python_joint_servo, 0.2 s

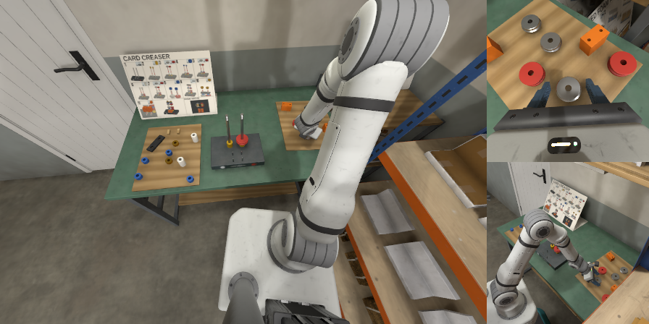R joints 5 28 130 -126 23 -29, 572 -118 37, 53 -36 -77, -57 -82 0, 70. Torso joints 449. Base. Camera -8 156 646, 53 5 -85, 9 -100 0
arm.servo_j([0.093, 0.484, 2.267, -2.198, 0.398, -0.503])
arm.gripper.move(0.070)
torso.move(0.449)
base.move(0.000, 0.000, 0.000)

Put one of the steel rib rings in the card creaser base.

arm.servo_j([0.093, 0.505, 2.267, -2.238, 0.410, -0.459])
